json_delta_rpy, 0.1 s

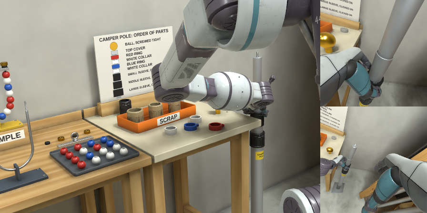R 539 -364 1167, 0 0 -100, 100 0 0, 119, tips 21 -14 152, 30 130 154, 6 130 155. L 794 -173 800, 44 -56 -70, -78 -62 1, 38, tips 22 -18 153, 21 -96 155, 9 -55 78. Camera -815 522 1367, 95 -15 -29, -18 -98 -7

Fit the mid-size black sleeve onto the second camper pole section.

{"right": {"position": {"x": 0.1, "y": 0.1, "z": 0.0}}, "left": {"position": {"x": 0.0, "y": 0.1, "z": 0.0}, "thumb": {"thumb_x": -0.1, "thumb_y": 2.3, "thumb_z": 0.0}, "index": {"index_x": 0.0, "index_y": -2.2, "index_z": 0.0}}}
